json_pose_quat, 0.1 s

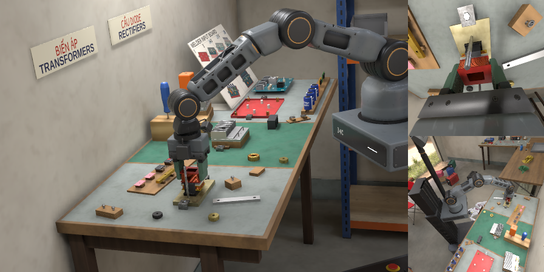R 654 27 62, 0 0 -100, -82 57 0, 52. Base. Camera 948 1360 644, -23 -91 -33, -95 28 -10
{"arm": {"position": [0.654, 0.027, 0.062], "rotation": [0.001, -0.462, 0.887, 0.000], "gripper": 0.052}, "base": [0.000, 0.000, 0.000]}

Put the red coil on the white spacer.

{"arm": {"position": [0.654, 0.027, 0.060], "gripper": 0.042}}
